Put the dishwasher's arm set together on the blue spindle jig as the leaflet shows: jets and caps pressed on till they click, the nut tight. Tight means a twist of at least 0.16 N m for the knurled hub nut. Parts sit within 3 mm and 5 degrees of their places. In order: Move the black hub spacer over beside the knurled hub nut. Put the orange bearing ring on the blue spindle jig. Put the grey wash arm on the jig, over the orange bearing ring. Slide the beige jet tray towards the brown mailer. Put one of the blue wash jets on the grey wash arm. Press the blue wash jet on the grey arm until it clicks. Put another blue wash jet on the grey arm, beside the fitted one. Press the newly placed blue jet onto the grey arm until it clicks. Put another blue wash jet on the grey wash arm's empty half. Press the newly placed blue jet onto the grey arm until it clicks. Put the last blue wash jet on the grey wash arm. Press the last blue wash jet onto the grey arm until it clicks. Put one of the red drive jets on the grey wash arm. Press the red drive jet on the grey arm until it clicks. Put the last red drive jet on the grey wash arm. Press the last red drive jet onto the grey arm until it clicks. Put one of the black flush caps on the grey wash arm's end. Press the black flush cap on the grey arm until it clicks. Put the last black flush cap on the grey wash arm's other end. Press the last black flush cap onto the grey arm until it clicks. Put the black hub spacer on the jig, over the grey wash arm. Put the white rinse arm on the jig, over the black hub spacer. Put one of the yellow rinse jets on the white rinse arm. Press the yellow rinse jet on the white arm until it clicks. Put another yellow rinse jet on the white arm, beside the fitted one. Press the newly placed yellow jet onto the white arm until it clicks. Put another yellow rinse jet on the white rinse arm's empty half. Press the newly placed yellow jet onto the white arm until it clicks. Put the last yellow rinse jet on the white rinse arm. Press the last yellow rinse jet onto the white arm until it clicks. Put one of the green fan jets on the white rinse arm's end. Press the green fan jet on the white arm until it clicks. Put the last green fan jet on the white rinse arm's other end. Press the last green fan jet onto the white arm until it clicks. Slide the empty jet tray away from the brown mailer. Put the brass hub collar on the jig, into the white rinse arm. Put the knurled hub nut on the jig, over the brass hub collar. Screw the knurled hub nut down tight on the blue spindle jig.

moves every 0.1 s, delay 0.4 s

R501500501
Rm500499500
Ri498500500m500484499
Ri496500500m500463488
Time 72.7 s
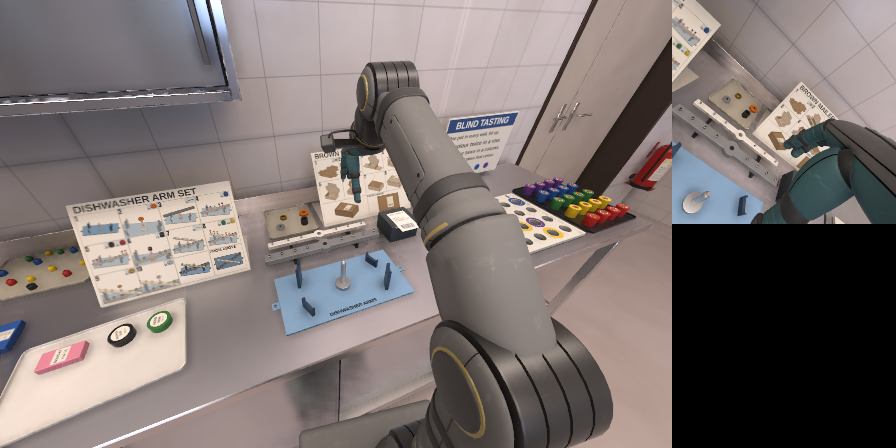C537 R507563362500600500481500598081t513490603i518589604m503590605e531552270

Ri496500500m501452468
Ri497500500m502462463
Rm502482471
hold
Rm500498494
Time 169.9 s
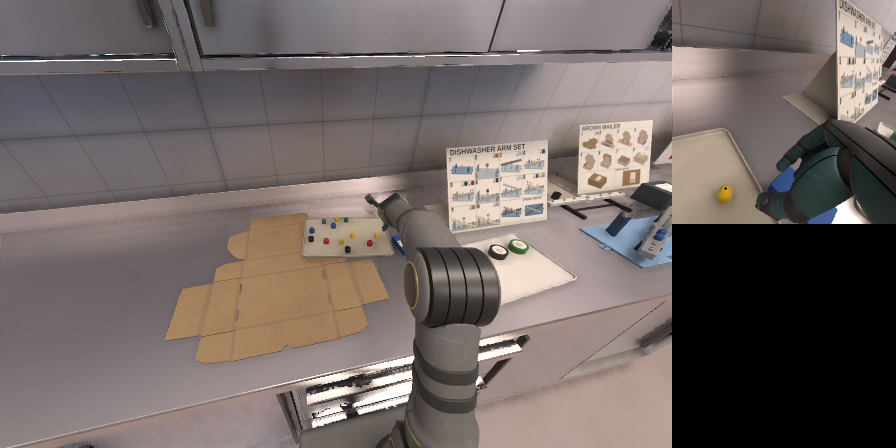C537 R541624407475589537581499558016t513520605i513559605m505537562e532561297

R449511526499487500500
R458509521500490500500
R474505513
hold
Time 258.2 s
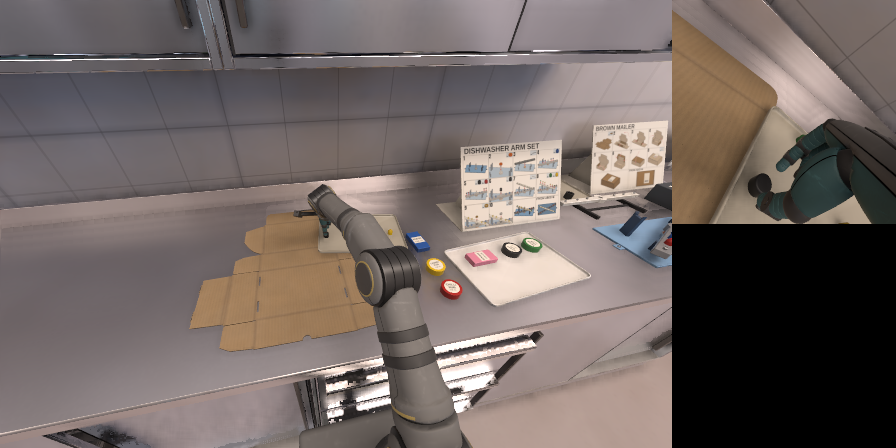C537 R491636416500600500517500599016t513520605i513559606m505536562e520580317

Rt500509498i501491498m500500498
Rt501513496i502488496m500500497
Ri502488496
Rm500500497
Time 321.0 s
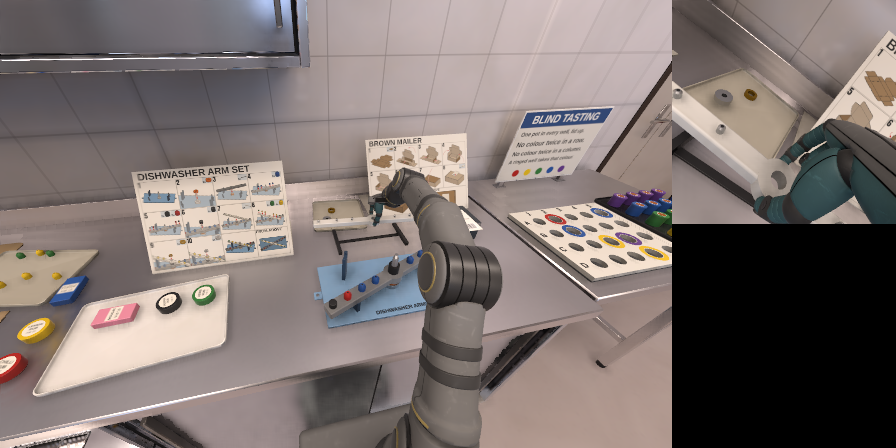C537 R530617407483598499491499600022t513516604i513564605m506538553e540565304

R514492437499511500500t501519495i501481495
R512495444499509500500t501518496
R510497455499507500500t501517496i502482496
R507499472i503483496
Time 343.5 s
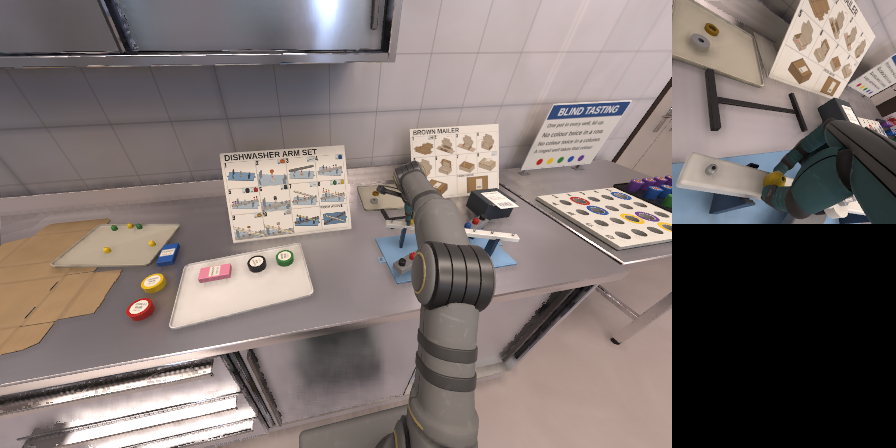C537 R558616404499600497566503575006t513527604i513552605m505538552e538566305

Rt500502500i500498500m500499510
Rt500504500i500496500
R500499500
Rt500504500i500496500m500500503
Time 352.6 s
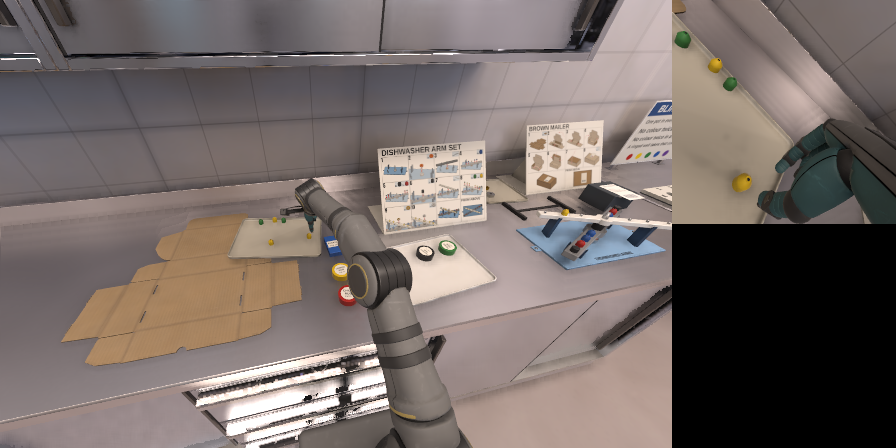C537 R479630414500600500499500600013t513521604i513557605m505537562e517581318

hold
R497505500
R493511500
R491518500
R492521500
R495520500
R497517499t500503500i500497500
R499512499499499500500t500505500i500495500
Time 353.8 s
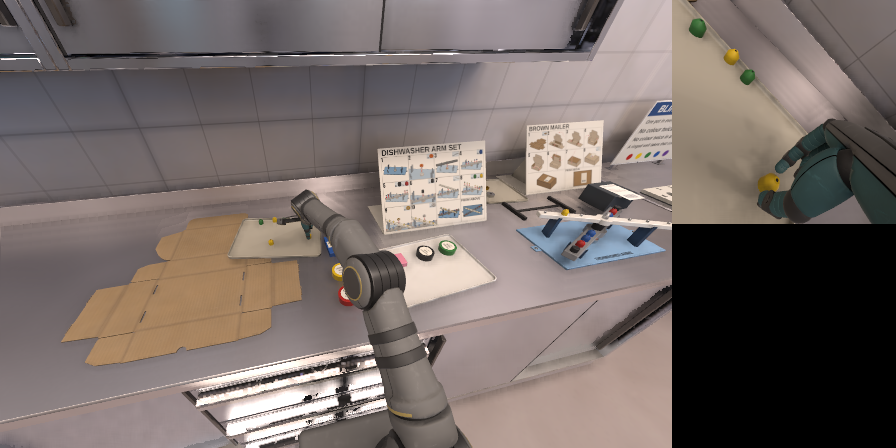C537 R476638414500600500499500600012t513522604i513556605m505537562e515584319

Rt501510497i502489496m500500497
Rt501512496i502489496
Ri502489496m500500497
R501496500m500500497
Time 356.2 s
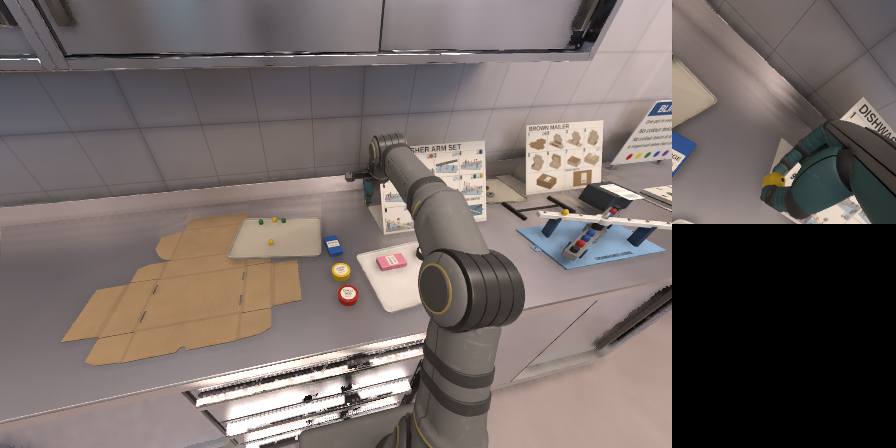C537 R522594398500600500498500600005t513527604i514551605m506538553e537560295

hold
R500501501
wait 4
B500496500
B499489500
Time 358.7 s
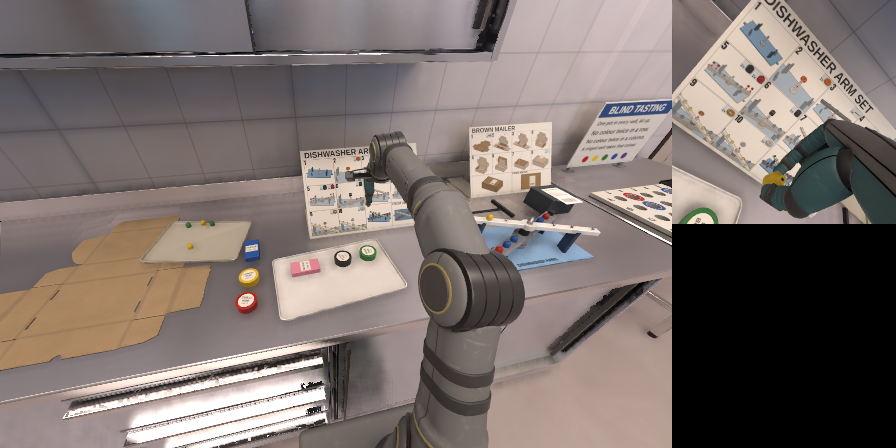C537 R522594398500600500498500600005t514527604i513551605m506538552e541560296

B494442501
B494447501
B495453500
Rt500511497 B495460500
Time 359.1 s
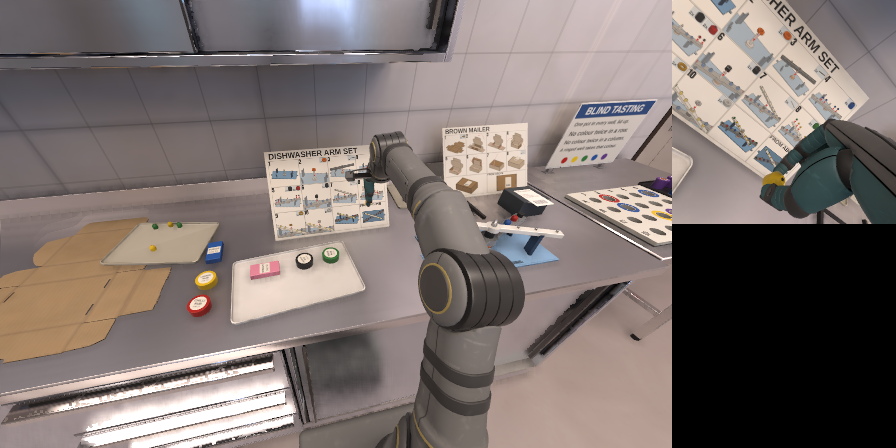C537 R522594398500600500498500600005t514527604i513551605m506538552e537560296

B496467501
B497474501
B498481500
B499489500
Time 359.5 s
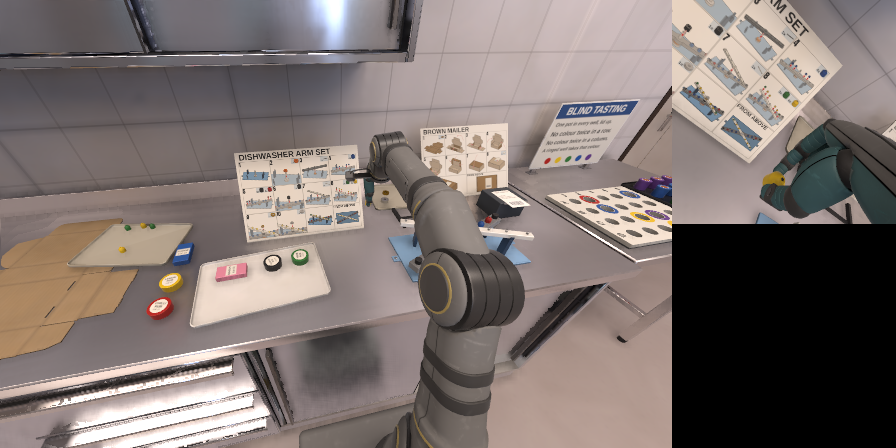C537 R522594398500600500498500600005t514527604i513551605m506538552e537560296

hold
hold
hold
hold
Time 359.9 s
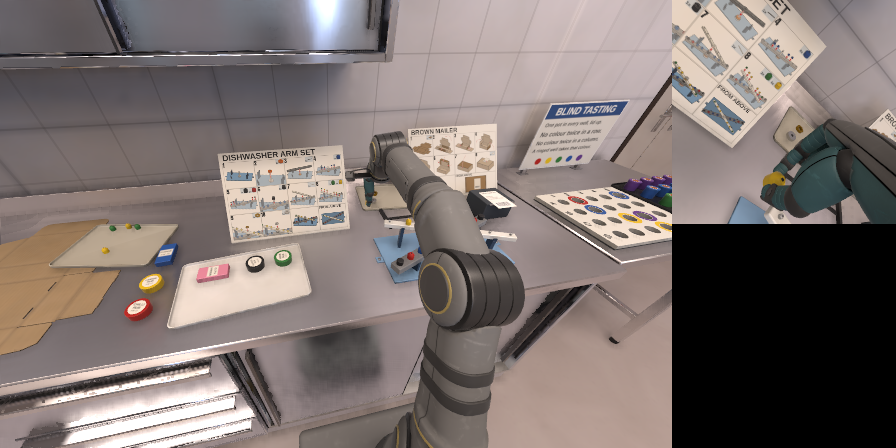C537 R522594398500600500498500600005t513527604i513551605m506538552e537560295

R514504501500503500500
R529509502500508500500
R547514503500514500500
R557518503500519500500
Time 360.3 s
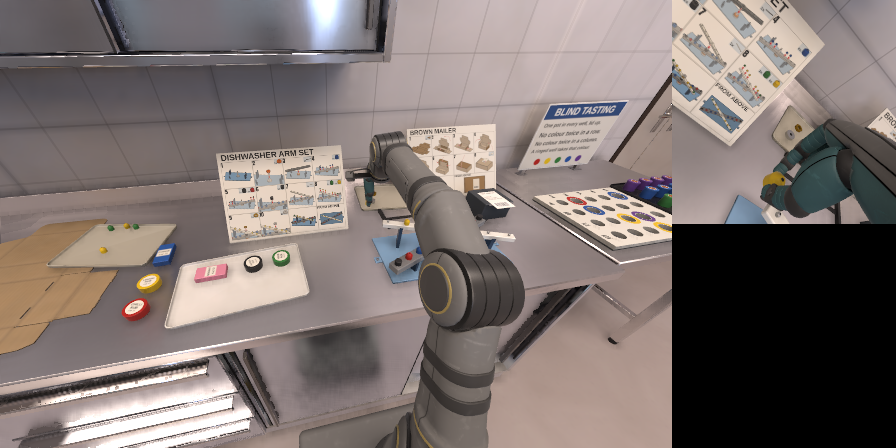C537 R522594398500600500498500600005t513527604i513551605m506538552e537560296

R562519503500522500500
R563519503500523500500
R564520504500523500500
R564520504500523499500
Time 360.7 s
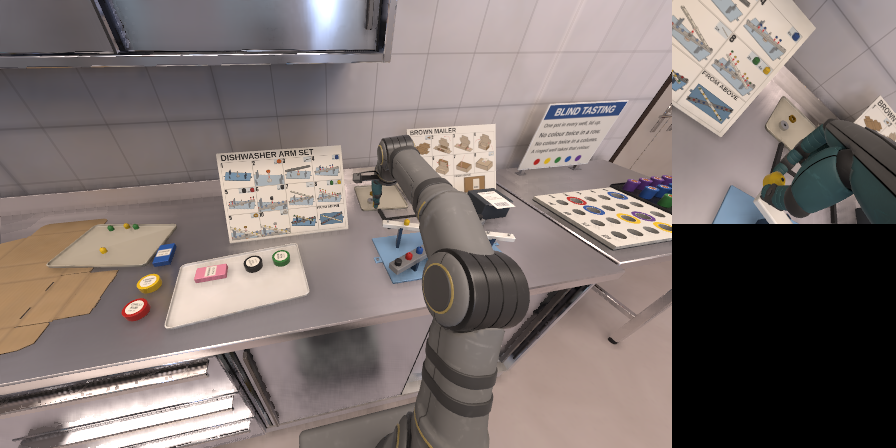C537 R532597399500600500508500600005t513527604i513551605m506538552e539560295

R558518503500520499500
R548515503501515499500
R531509502
R516504501500504500500
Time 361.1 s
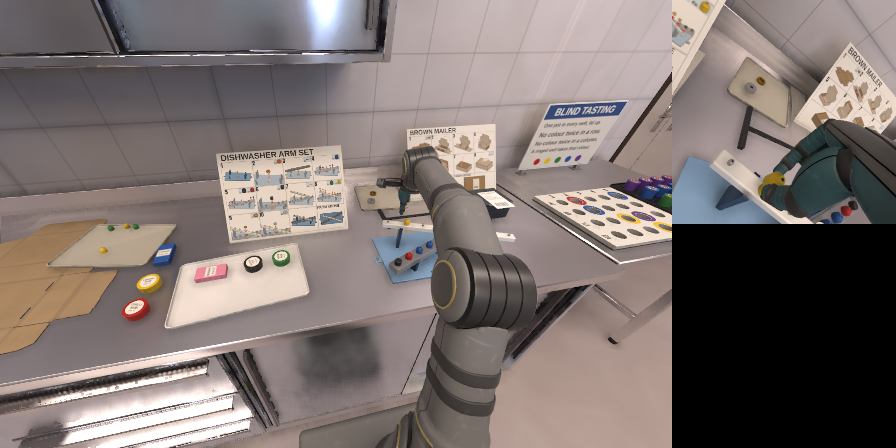C537 R554604400499600500534501594005t513527604i513551605m506538552e542561297

R505501500
hold
hold
R497505502499500500500
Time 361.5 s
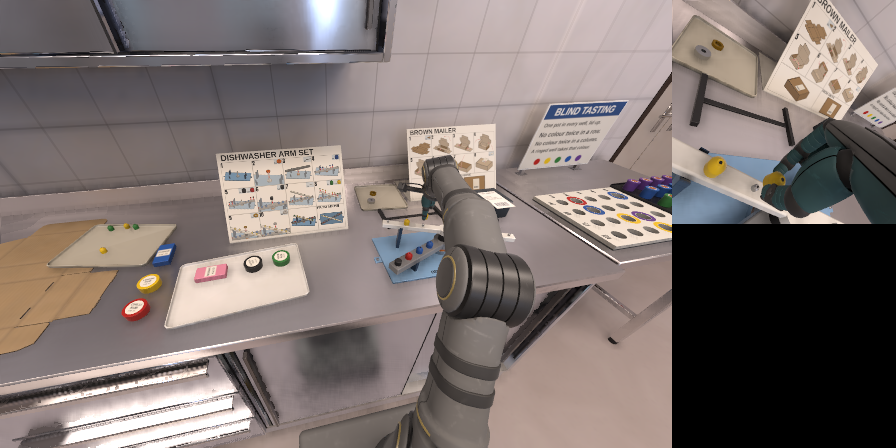C537 R569609401500600500549500587005t513527604i513551605m506538552e544563299

R495510503497500500500
R494513504496500500500
R495514503
R497513502498500500500
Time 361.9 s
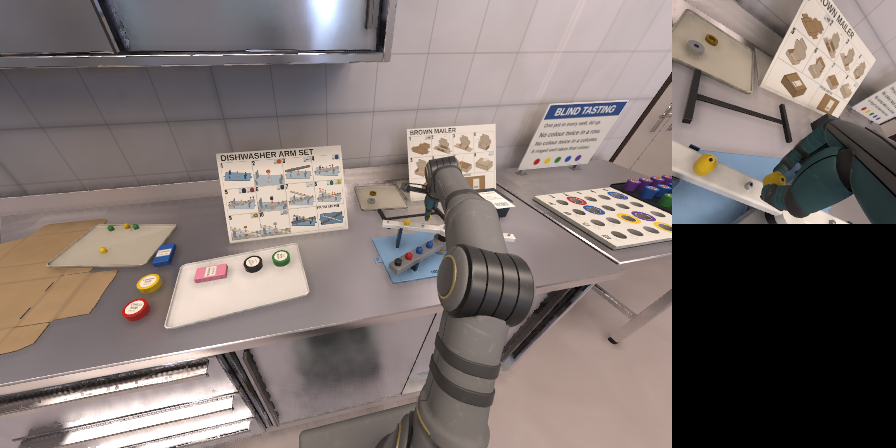C537 R569609401500600500550500587005t513527604i513551605m506538552e544563300

R499512500
R500507500
hold
hold
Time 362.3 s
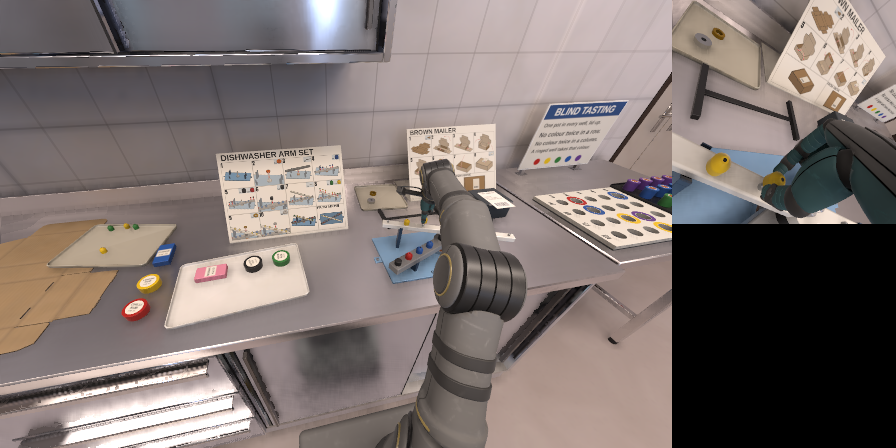C537 R567614401500600496550504587005t513527604i513551605m506538552e544565302

hold
R500501500t500508497i502491497
Rt500503499i501497499
Rt500499500i500501500
R500498500t500499500i499502500
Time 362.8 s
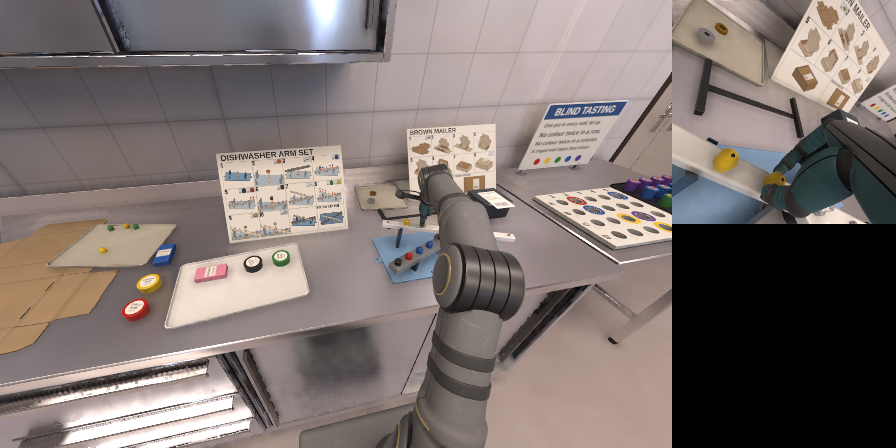C537 R567616401500600496550504587005t513527604i513551605m506538552e544565302

R501491500503500500500t500498500i499502500
R501485500505500500500t500498500i499502500
R501486499t500496500i500503500
Rt500503500i500497500m500499510
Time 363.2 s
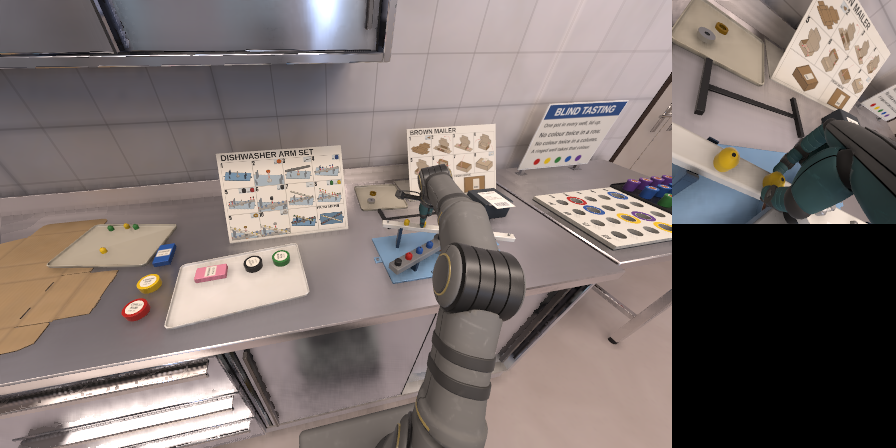C537 R567616401500600496550504587007t513526604i513553605m506538552e544565302

Rt500505500i501495500
Rt500505500
Rt500504500i501495500
Rt500504500i500496500
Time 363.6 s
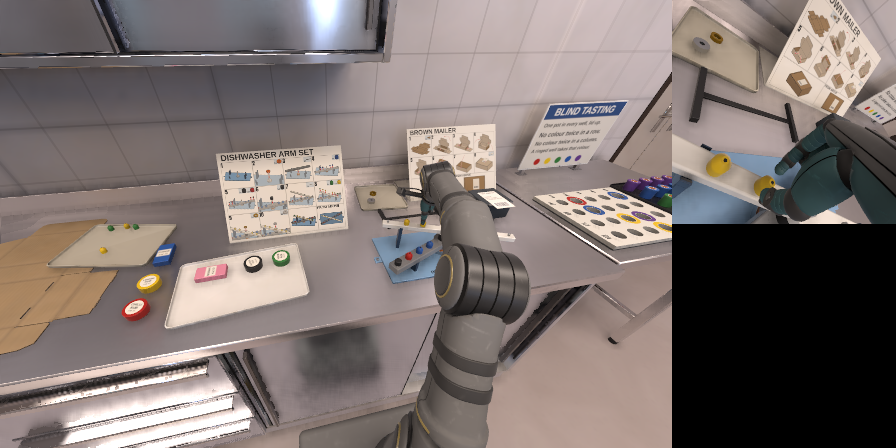C537 R567612401500600500550500587011t513523604i513555605m506538553e544564300

hold
Rt500503499i500496499
R501501501t500501500i500499500
R500503501t500502499i501496499
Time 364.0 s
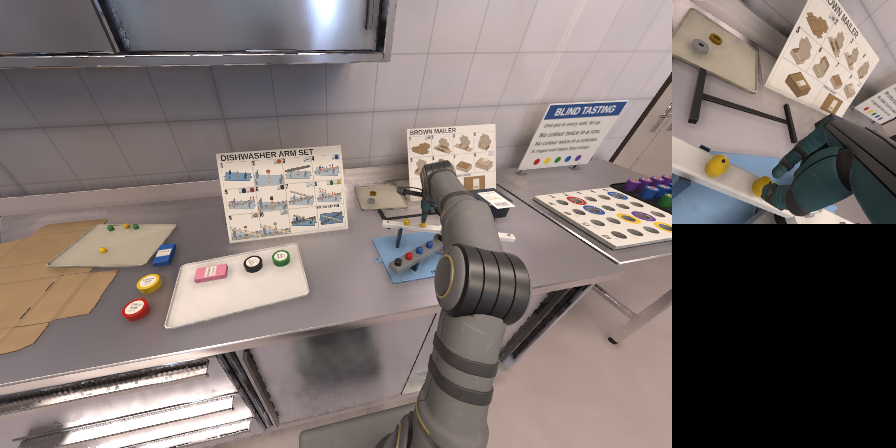C537 R568612401500600500550500587001t513529604i514549606m506537562e544563300

R500505500t500506498i501493497m500500498
R500507500t500500501i500501500m499500500
R500509500t500501500i500498500
R500511500t501504499i501496499m500500499
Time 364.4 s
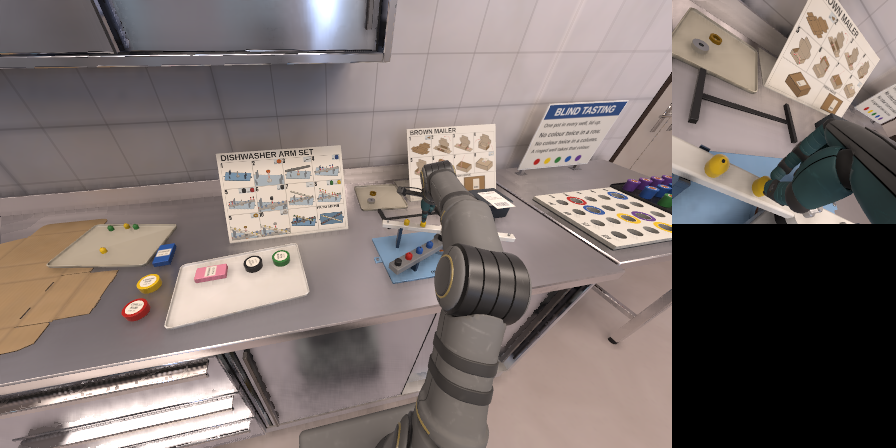C537 R568612401500600500550500587000t513532604i514546605m506537562e544563300

Ri501494498m500500497
Rt500504499
Rm500500497
Rm500500497
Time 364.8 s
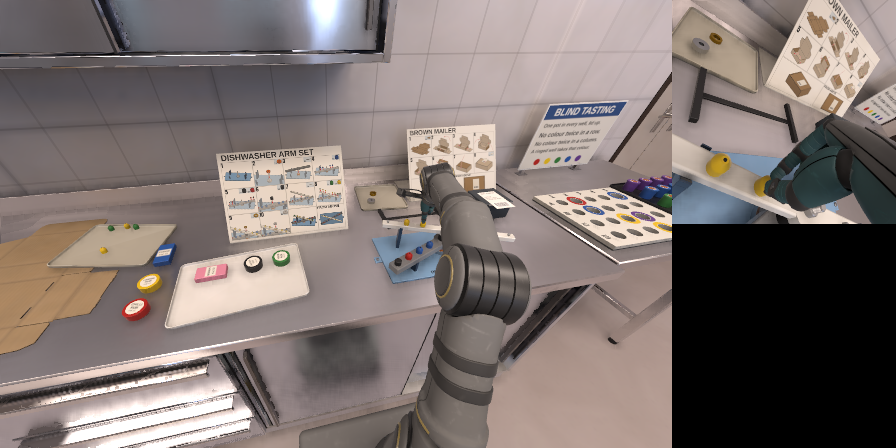C537 R568613402500600501550499587000t513533604i514545605m505537562e544563300

hold
Rm500500498
R500505500
R501498500
R498491502
R493485505
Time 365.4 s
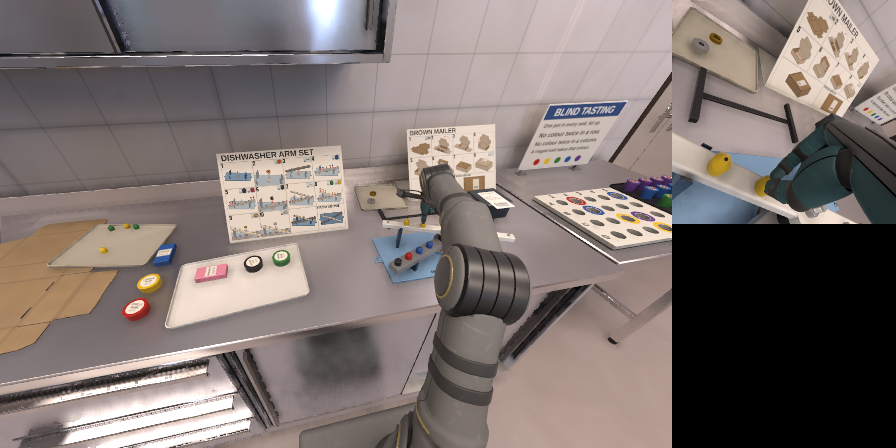C537 R568613402500600501550499587000t513533604i514545605m505537557e544563300

R482484512t500501499i500498499
R469487521t500496500i499505500m500500502
R459494528t500490501i499512501m500500504
R453498532t500488501i499514501
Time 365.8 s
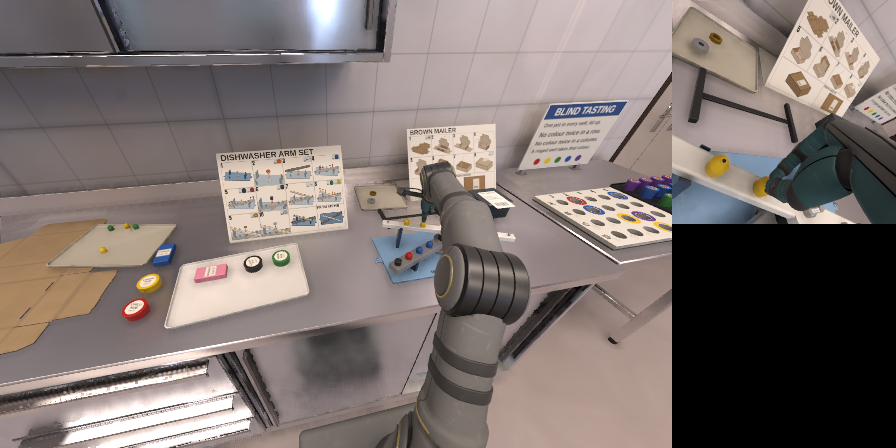C537 R567611402500600500550500587000t513534604i514543604m505537556e543564300

R455501529m500501503
R462503525m500500502
R473503517
hold
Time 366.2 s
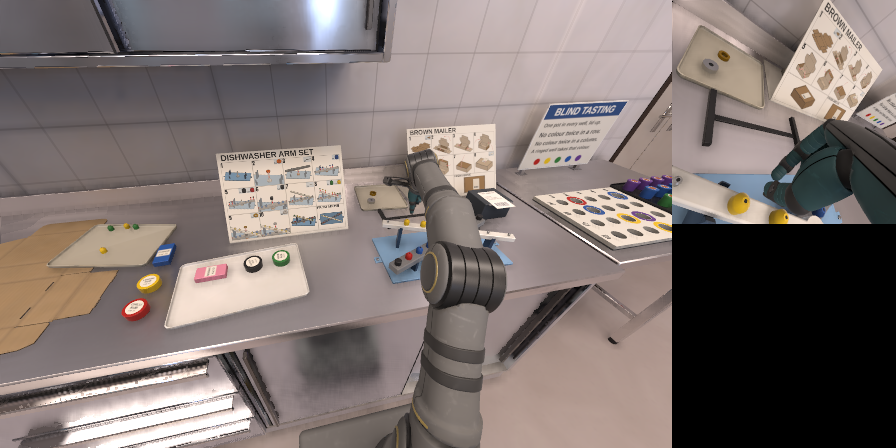C537 R555608410500600500550500587006t513527604i513552605m505537559e540569308

R494500504m500499501
hold
hold
hold
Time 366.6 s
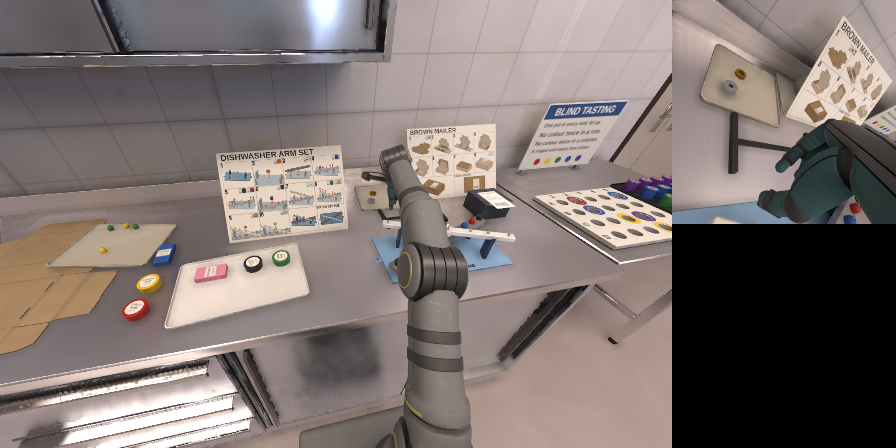C537 R545609416500600500550500587014t513521604i513558605m505537561e536575314

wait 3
R501499500
hold
hold
R501500500
hold
hold
B500501500
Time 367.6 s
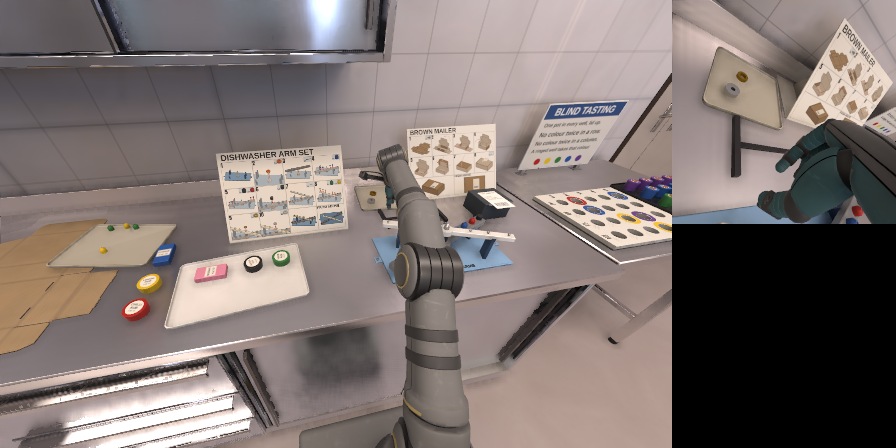C537 R544609417500600500550500587014t513521604i513558605m505536562e535576316

B500505500
B501512500
B502519500
B502525500
B503531499
B503536499
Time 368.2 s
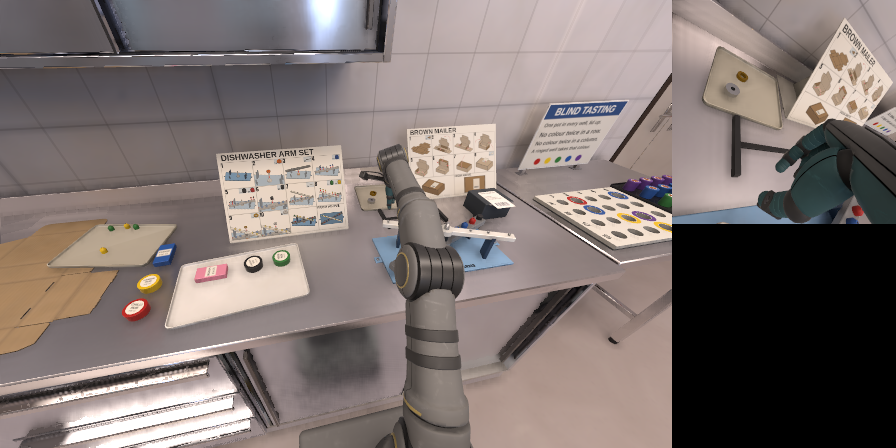C537 R544609417500600500550500587014t513521604i513558605m505536562e534576315

B504542500
B504547500
B504552499
B505556499
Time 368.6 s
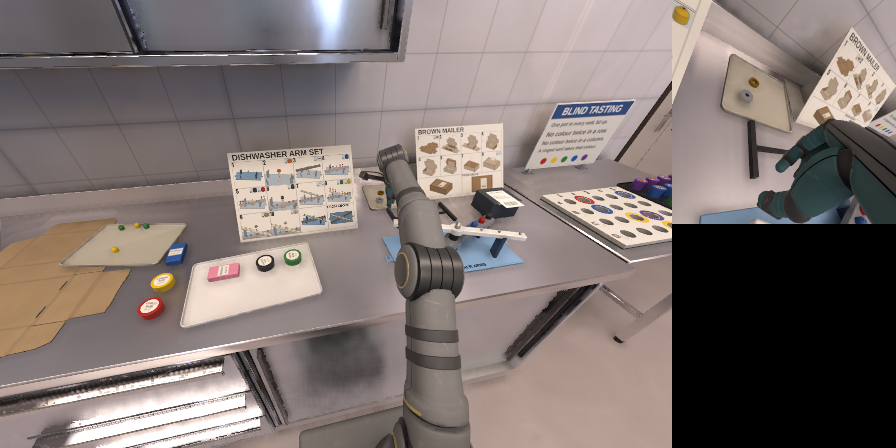C537 R544609417500600500550500587014t513521604i513558605m505536562e533576315

B505560500
B505564500
B506567499
B506569499
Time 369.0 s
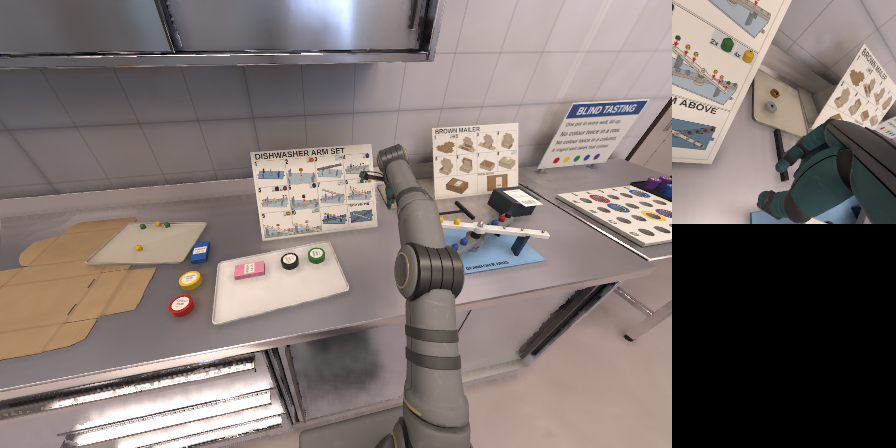C537 R544609417500600500550500587014t513521604i513558605m505536562e532576315

B506571499
B506572499
B507573499
B507573499
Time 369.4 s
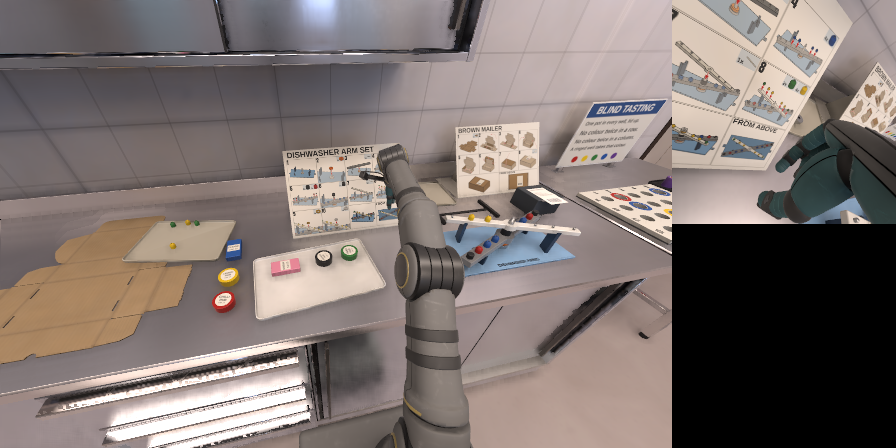C537 R544609417500600500550500587014t513521604i513558605m505536562e535576316

B506573499
B506572499
B506571499
B506569500
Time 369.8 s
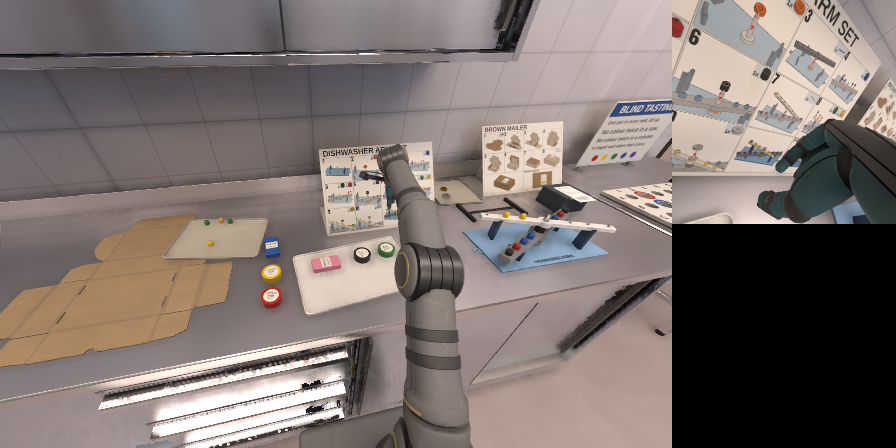C537 R544609417500600500550500587014t513521604i513558605m505536562e535576316

B506566500
B505563499
B505560499
B505556499
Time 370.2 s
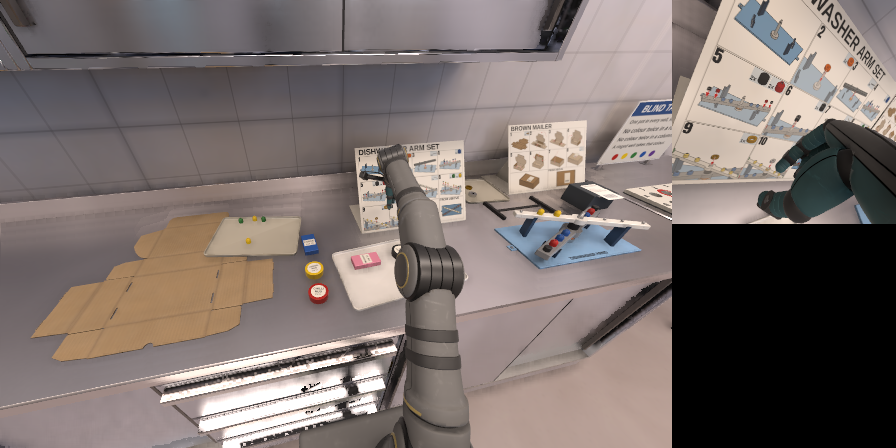C537 R544609417500600500550500587014t513521604i513558605m505536562e536576316

B505551500
B504546500
B503541499
B503535499
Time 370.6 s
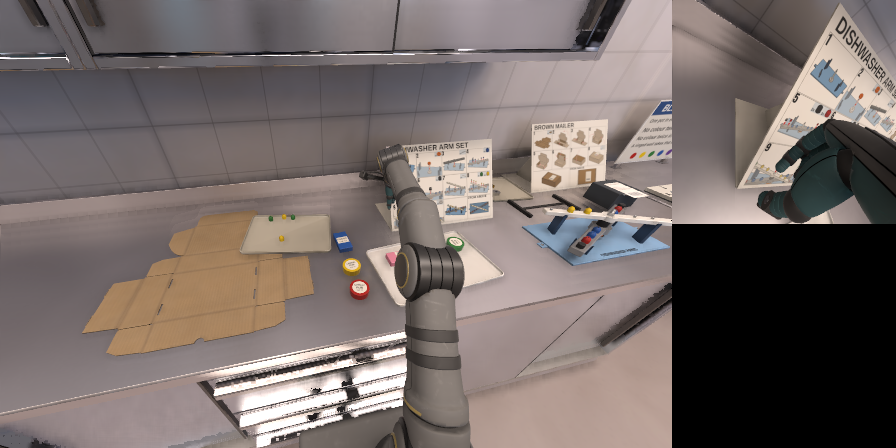C537 R544609417500600500550500587014t513521604i513558605m505536562e536576316

B503529500
B502524500
B501518500
B501511500
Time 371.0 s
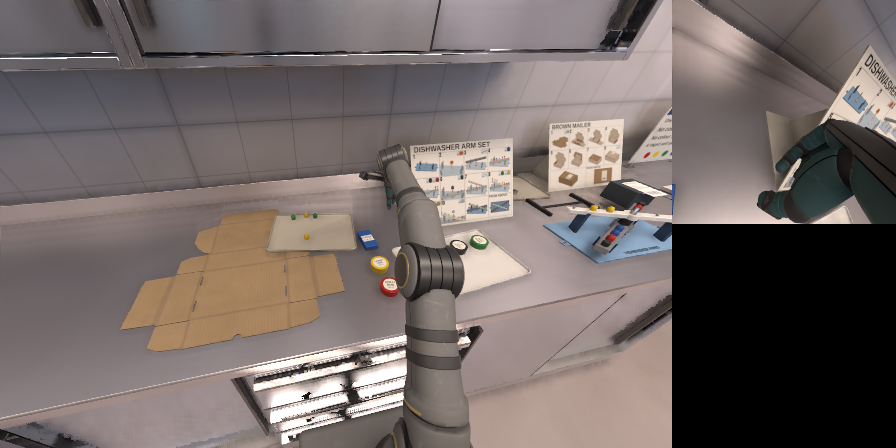C537 R544609417500600500550500587014t513521604i513558605m505536562e536576316

hold
hold
hold
hold
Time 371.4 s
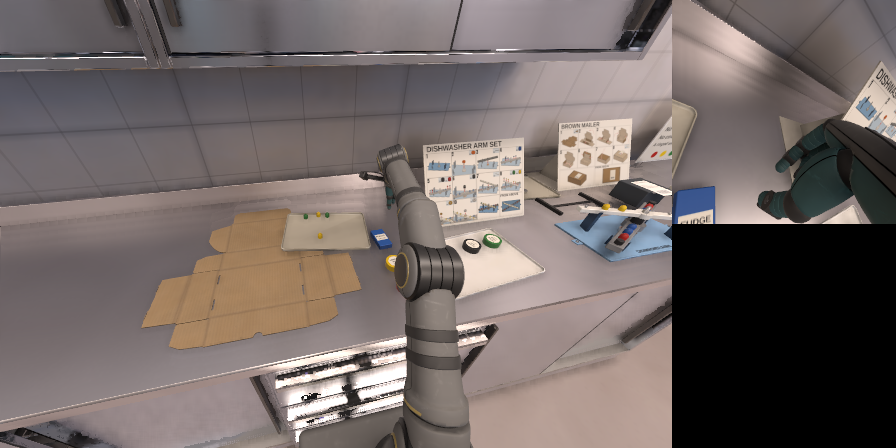C537 R545609417500600500550500587014t513521604i513558605m505536562e536576316

hold
R489504499500498500500
R476509499500496500500
R459515498500493500500
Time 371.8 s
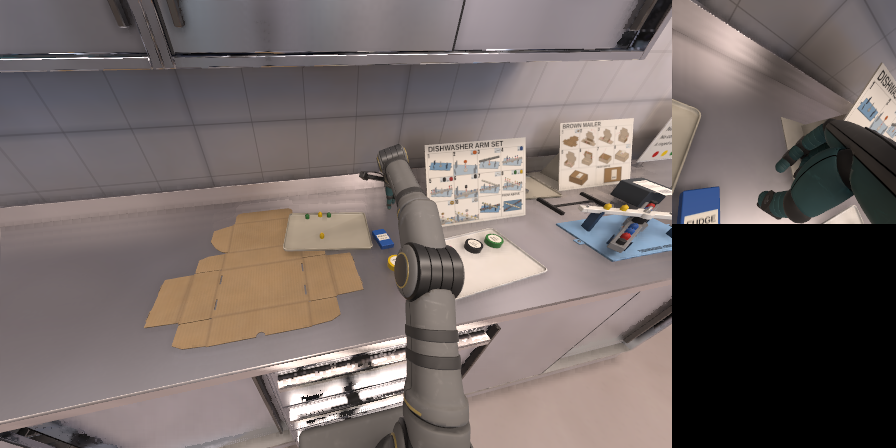C537 R544609417500600500550500587014t513521604i513558605m505536562e535576316

R448519497500490500500
R442522496500488500500
R440523496500487500500
R439523496500486500500
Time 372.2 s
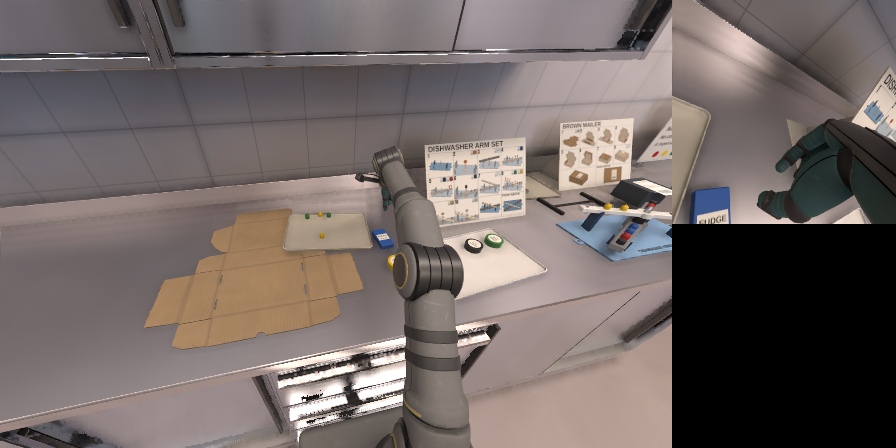C537 R540611417500600500547500588014t513521604i513558605m505536562e535575315

R439523496500486500500
R439523496500486500500
R441522496500487501500
R448520496500490501500
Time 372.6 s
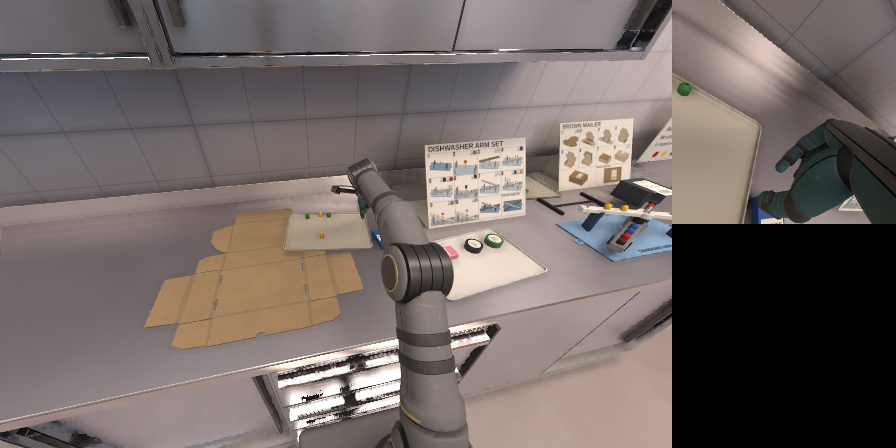C537 R520618416500600500535500594014t513521604i513558605m505536562e529573313

R458516497500492501500
R474510498
R487505500
R496501500
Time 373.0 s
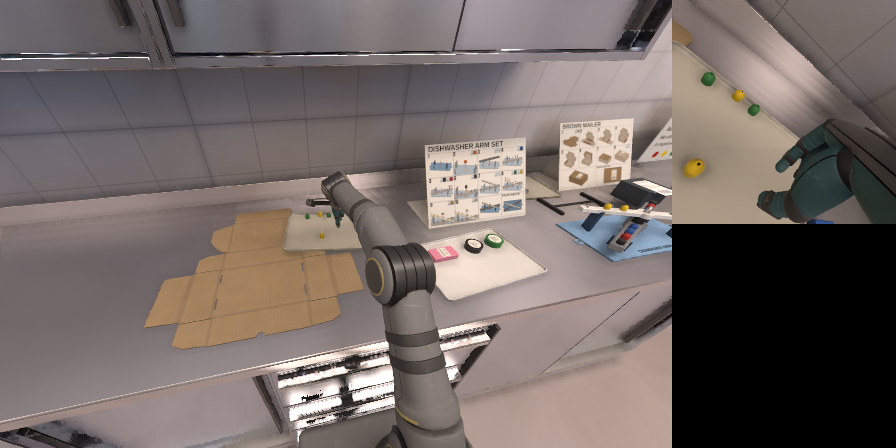C537 R500626414500600500520500598014t513521604i513558605m505536562e524574314

hold
hold
hold
R497505501
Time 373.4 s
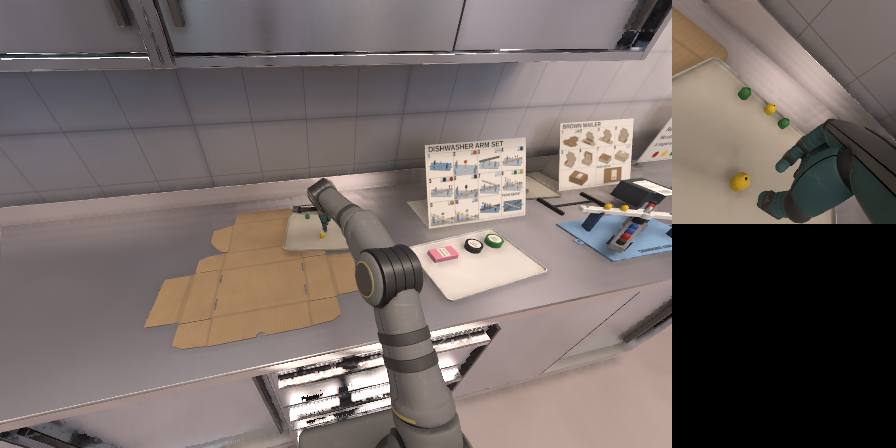C537 R491629414500600500515500599014t513521604i513558605m505536562e520577315

R493511501
R490518502
R491521501
R494520501
R498518500t500503500i500498500
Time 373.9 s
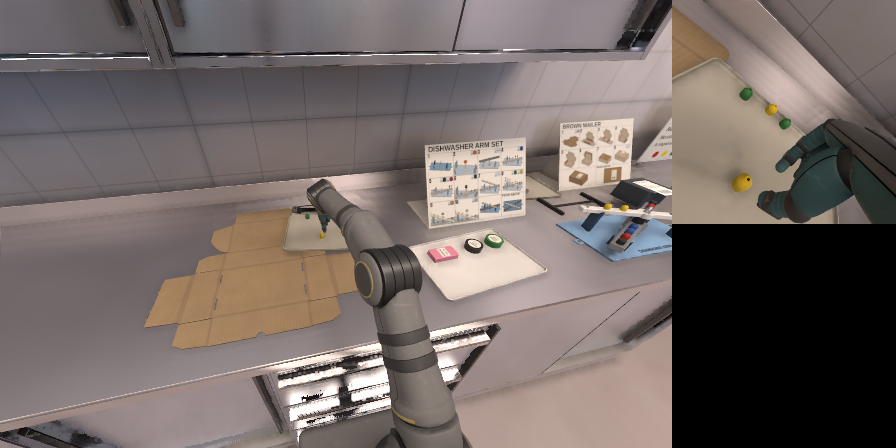C537 R490631414500600500514500599014t513521604i513558605m505536562e519578315

R500511500t500505500i500496500
Rt500505500
Rt500505500i500496500
Ri500496500
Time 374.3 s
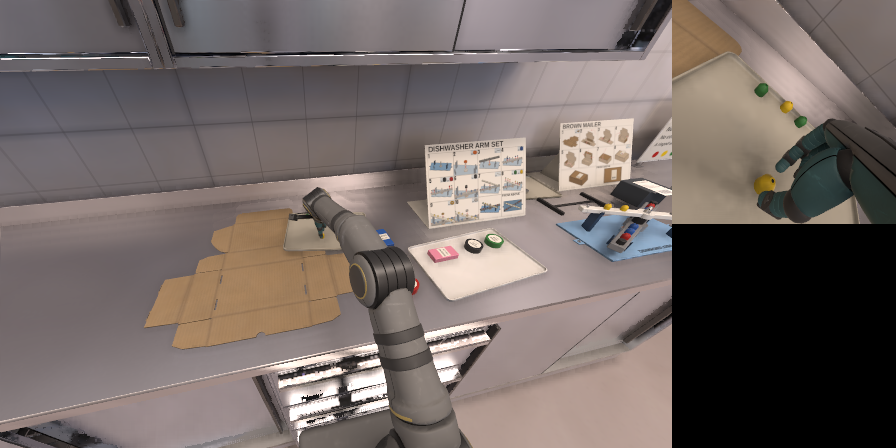C537 R488637414500600500515500599014t513521604i513558605m505536562e518579316

Rt500503499i500497499
Rt501507498i501493498m500500498
Rt501512496i502489496m500500497
hold
R500497500i501489497m500500497
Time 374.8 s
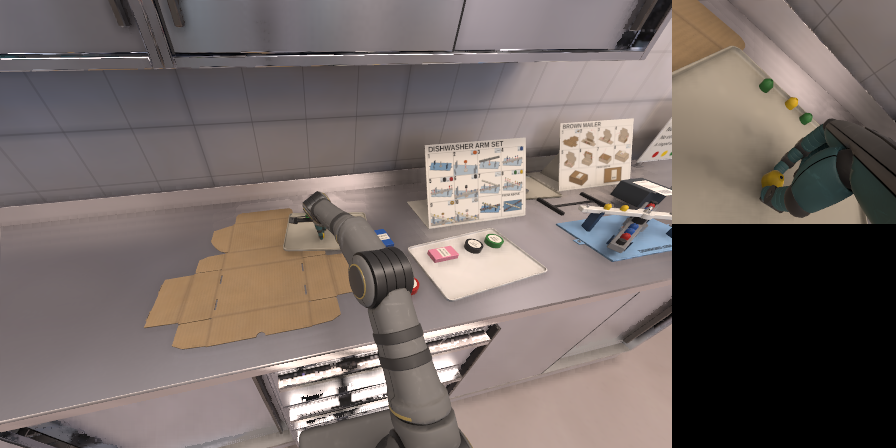C537 R488639414500600500515500599006t513526605i513554606m505536562e517580317

R500492500m500500497
R506482498
R518470495m500500497
R532460490
